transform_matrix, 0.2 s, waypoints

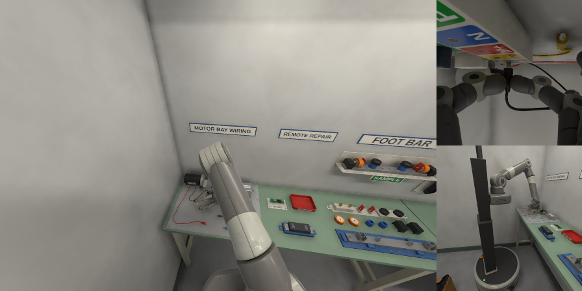R 625 140 895, 53 65 -55, -77 64 1, 4, tips 0 -16 159, 30 93 177, 0 12 161, -30 93 177. Base. Camera 27 146 1741, 80 -10 -60, -12 -99 0
matrix: -0.357 -0.767 0.533 0.625 -0.414 0.642 0.646 0.140 -0.837 0.010 -0.547 0.895; gripper: 0.004; thumb: 0.000 -0.016 0.159; index: 0.030 0.093 0.177; middle: 0.000 0.012 0.161; ring: -0.030 0.093 0.177
base: 0.000 0.000 0.000

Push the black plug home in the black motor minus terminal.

matrix: -0.359 -0.766 0.533 0.624 -0.414 0.643 0.645 0.141 -0.836 0.010 -0.548 0.892; gripper: 0.000; thumb: 0.000 -0.003 0.151; index: 0.030 0.094 0.176; middle: 0.000 -0.009 0.148; ring: -0.030 0.094 0.176
